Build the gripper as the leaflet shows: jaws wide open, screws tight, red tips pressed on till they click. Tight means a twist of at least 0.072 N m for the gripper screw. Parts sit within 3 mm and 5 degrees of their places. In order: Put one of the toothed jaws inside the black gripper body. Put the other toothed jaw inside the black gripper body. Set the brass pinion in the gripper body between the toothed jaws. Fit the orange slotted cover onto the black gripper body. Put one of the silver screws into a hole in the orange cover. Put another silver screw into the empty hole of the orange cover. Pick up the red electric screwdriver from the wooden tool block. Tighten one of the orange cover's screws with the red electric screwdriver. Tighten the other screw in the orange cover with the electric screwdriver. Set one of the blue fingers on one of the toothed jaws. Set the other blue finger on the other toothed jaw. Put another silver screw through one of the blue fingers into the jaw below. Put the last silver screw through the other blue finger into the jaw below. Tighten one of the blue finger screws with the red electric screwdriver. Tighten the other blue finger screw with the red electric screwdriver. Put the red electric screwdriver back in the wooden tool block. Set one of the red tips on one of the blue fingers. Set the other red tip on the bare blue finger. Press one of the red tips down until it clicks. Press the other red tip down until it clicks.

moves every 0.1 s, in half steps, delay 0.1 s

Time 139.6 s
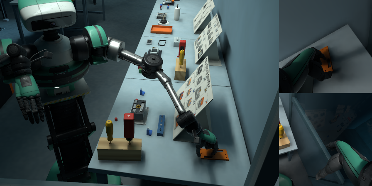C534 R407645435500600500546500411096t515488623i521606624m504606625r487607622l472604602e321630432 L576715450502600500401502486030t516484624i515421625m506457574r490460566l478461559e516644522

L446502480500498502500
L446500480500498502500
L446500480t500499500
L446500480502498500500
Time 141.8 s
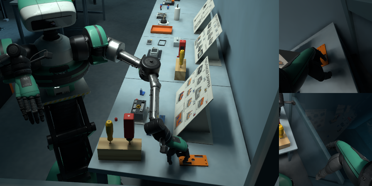C534 R407645435500600500546500411096t515488623i521606624m504606625r487607622l472604602e321630432 L545714438501600501401501488028t515484624i515425625m506457574r490460566l478461559e513645516

L564496517
L564498517e505494509
L566498518e505492507
L562498517e503494505
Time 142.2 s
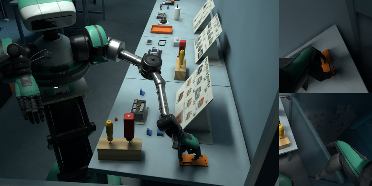C534 R407645435500600500546500411096t515488623i521606624m504606625r487607622l472604602e321630432 L558713441501600501401501490029t515484624i515423625m506457574r490460566l478461559e515644520

L545508513
L527516508
L510520503
L502514502
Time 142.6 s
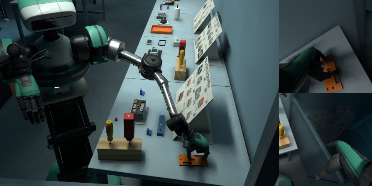C534 R407645435500600500546500411096t515488623i521606624m504606625r487607622l472604602e321630432 L566715444500600501401501490029t515484624i515423625m506457574r490460566l478461559e515644519

L500510500
hold
L500510500
Li500499500
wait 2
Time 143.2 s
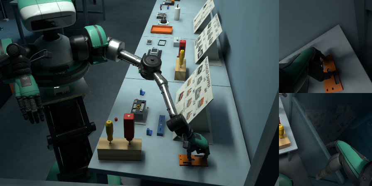C534 R407645435500600500546500411096t515488623i521606624m504606625r487607622l472604602e321630432 L566715444501600500401501490029t515484624i515423625m506457574r490460566l478461559e515644519

L492510501
L484508502
L472508500500496500500
L462508500500494500500
L454510499502494500500
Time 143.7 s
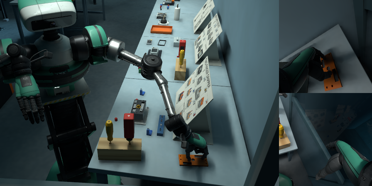C534 R407645435500600500546500411096t515488623i521606624m504606625r487607622l472604602e321630432 L564715444501600500401501489027t515481624i515421625m506457574r490460566l478461559e515644520

L451510501502494500500t500504501
L449510501502494500500t500505501i501502501
L449510501502494500500t500506501
L452510499502494502500t499507501i500501500
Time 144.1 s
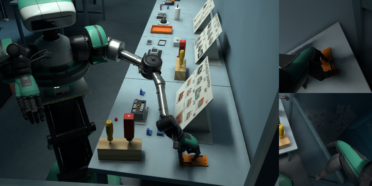C534 R407645435500600500546500411096t515488623i521606624m504606625r487607622l472604602e321630432 L555715443502600500401501484025t516480624i515422625m506457574r490460566l478461559e515645521

L456508500502494500500t499503500e497498493
L464508501502496502500t500499499
L474506500i500504499
L486506500500498502500
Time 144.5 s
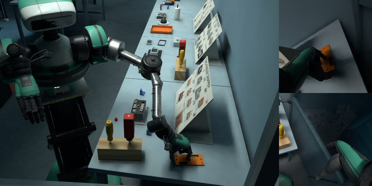C534 R407645435500600500546500411096t515488623i521606624m504606625r487607622l472604602e321630432 L547716443502600500402502481032t515485625i515420626m506457574r490460566l478461559e515644520

Li500505500
hold
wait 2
L496500501t499506500i500498500
L496496499t500506500i501497500
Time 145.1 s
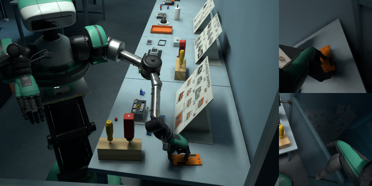C534 R407645435500600500546500411096t515488623i521606624m504606625r487607622l472604602e321630432 L545716443502600500402502480030t515484624i515421625m506457574r490460566l478461559e515645520

L501494496i501496500
L507496493
L507498493i500498500
L503498496
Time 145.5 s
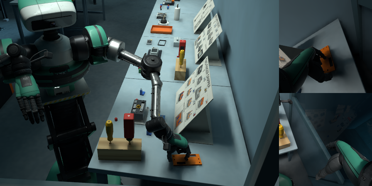C534 R407645435500600500546500411096t515488623i521606624m504606625r487607622l472604602e321630432 L546715443501600500402501480037t515490624i516418625m506457574r490460566l478461559e515644520

L500498500
hold
hold
L499502504
L499504506
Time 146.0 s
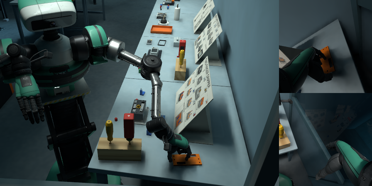C534 R407645435500600500546500411096t515488623i521606624m504606625r487607622l472604602e321630432 L546715442501600500402501480038t515490624i515417625m506457574r490460566l478461559e515644519

L499508504
L500510502
L500510500
L500508500
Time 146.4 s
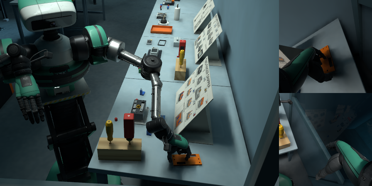C534 R407645435500600500546500411096t515488623i521606624m504606625r487607622l472604602e321630432 L546717443501600500402501480038t515490624i515417625m506457574r490460566l478461559e515645520

hold
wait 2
Lt500498500i500501500
Lt500493500i500506500m500500499r500500499
Lt500491500i500508500m500500497r500500497l501499497
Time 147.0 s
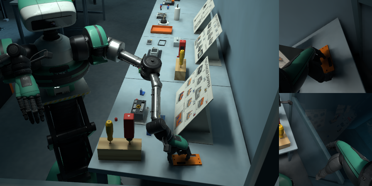C534 R407645435500600500546500411096t515488623i521606624m504606625r487607622l472604602e321630432 L546717443501600500402501480038t515490624i515416625m506457574r490460566l478461559e515645520

hold
Lt500493500i500507500m500500497r500500497
Li500508500m500500497r500500497l501499498
Lm500500497l500500498
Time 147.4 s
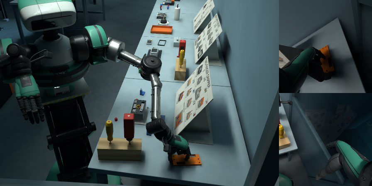C534 R407645435500600500546500411096t515488623i521606624m504606625r487607622l472604602e321630432 L546717443501600500402501480033t515486624i515419626m507457571r490460562l479460556e515645520

Lt501493499i501508499m500500497r500500497l500500498
Lm500500497l500500498
L498502502502498500500
L496502499502492500500m500499498r500499498l500499498
L490502497500486500500
